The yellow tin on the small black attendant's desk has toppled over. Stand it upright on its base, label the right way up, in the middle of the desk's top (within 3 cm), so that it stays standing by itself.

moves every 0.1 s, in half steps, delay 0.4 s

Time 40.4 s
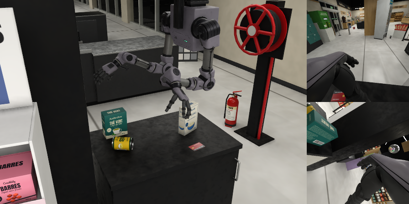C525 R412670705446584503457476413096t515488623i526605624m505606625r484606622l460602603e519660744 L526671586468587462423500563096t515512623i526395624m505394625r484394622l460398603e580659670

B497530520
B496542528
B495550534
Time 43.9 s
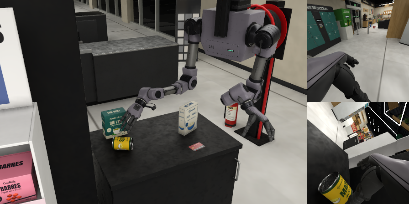C525 R462698598448584485489476404096t515488623i526605624m505606625r484606622l460602603e553660676 L614671526483587454406500534096t515512623i526395624m505394625r484394622l460398603e636659623

R483578495t500509502i501500500m500499500r500499500
R482568494t499500500i500504498
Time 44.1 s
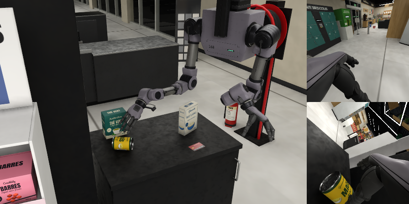C525 R462702597448584485490476403096t515490624i526602625m505604625r484604622l461601604e552660675 L614671526483587454406500534096t515512623i526395624m505394625r484394622l460398603e636659623

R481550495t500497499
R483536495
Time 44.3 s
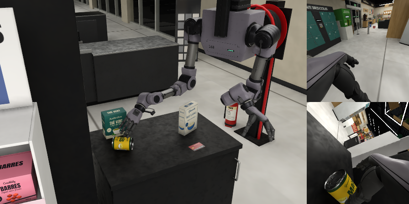C525 R460710597448584484490476403092t515493624i525597627m505602625r484601622l461598605e549660674 L614671526483587454406500534096t515512623i526395624m505394625r484394622l460398603e636659623

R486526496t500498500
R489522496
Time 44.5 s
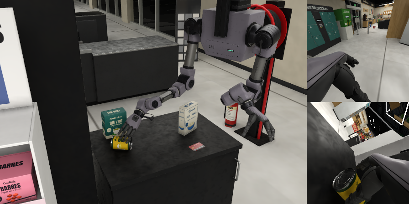C525 R458718596448584484490476403087t515497625i525596627m505602625r484601622l461598605e546659672 L614671526483587454406500534096t515512623i526395624m505394625r484394622l460398603e636658623

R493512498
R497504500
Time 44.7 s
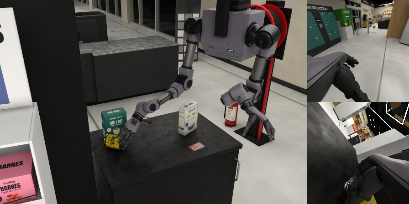C525 R456722596448584484490476403091t515493624i525597627m505601625r484601622l461598605e544659671 L614671526483587454406500534096t515512623i526395624m505394625r484394622l460398603e636658623

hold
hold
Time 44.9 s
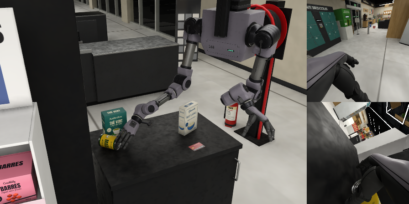C525 R455724595448584484490476403092t515492624i525597627m505601625r484601622l461598605e542658669 L614671526483587454406500534096t515512623i526395624m505394625r484394622l460398603e636658623

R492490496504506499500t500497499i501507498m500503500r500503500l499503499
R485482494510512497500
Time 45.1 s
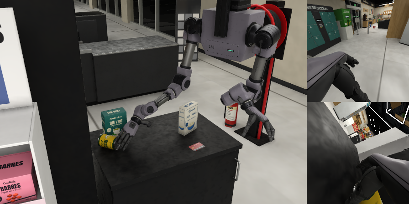C525 R454725595448584484490476403091t515493624i525597627m505601625r484601622l461598605e541658669 L614671526483587454406500534096t515512623i526395624m505394625r484394622l460398603e636658623

R480478491513520494500
R475482492518526493500
R471488495521528494500
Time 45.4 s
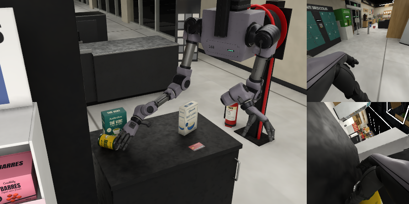C525 R454725595448584485490476403092t515493624i525597627m505601625r484601622l461598605e541658668 L614671526483587454406500534096t515512623i526395624m505394625r484394622l460398603e636659623

R463494499521528494500
R454504506519524495500
